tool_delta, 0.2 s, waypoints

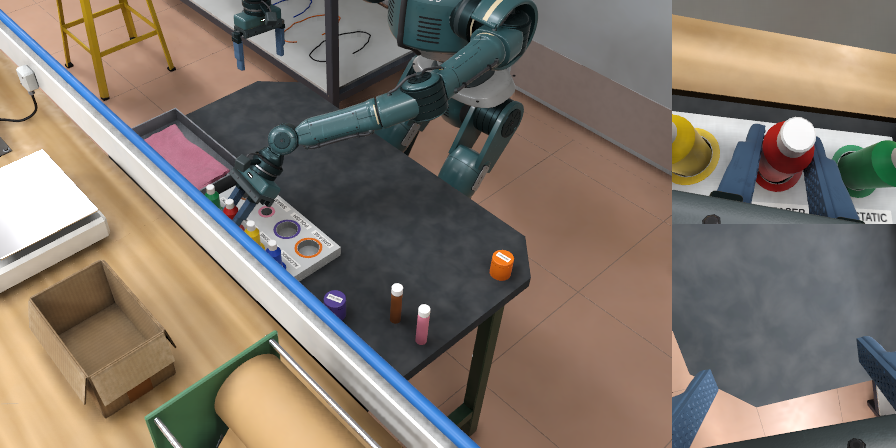R -201 1047 1641, 0 99 -12, -75 -8 -65, 110. L -241 1144 1171, -58 71 -39, -57 -1 82, 31. Base. Camera 1212, -1 71 71, 100 1 0

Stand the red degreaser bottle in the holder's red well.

R500500500 L495500505500500500498 B500500500
